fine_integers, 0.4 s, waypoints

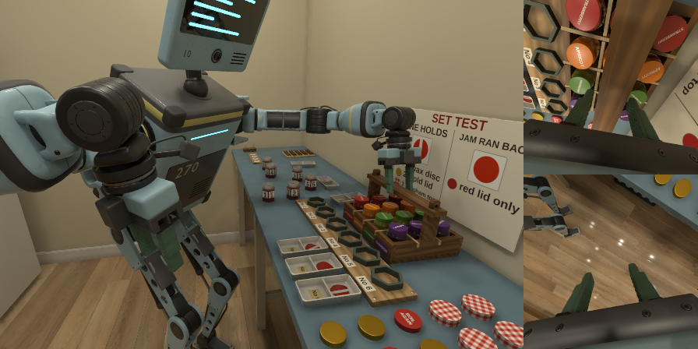R 406 -407 225, 2 19 -98, 99 -10 0, 55. L 685 237 154, 16 -20 -97, 77 64 0, 52. Base. Camera 706 -630 460, -47 82 -32, 87 49 -1
40585,-40683,22463,-22318,-20111,-2177,5527,68470,23677,15386,12390,26247,-1624,5229,0,0,0

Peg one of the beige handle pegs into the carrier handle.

40608,-40680,22527,-22372,-20040,-2212,5527,67975,24546,19386,12457,26233,-1753,5229,8,-14,-1
